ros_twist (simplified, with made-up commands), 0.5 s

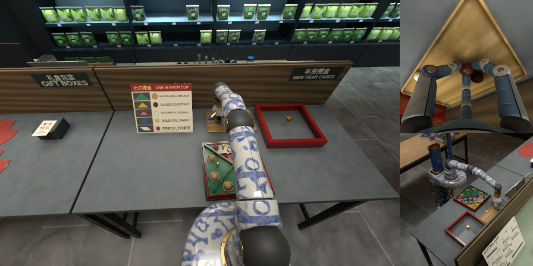R 732 -15 24, 10 -11 -99, 97 25 7, 23, tips 0 -19 146, 17 10 146, -17 10 146. Base. Camera 18 147 751, 65 -3 -76, -5 -100 0

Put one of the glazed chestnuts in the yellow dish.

twist: {linear: {x: -0.008, y: -0.003, z: 0.094}, angular: {x: 0.00, y: 0.00, z: 0.00}}
gripper: {position: 0.008}
thumb: {thumb_x: 0.000, thumb_y: 0.000, thumb_z: 0.000}
index: {index_x: 0.000, index_y: 0.002, index_z: 0.001}
middle: {middle_x: 0.000, middle_y: 0.000, middle_z: 0.000}
cmd_vel: {linear: {x: 0.000, y: 0.000}, angular: {z: 0.000}}
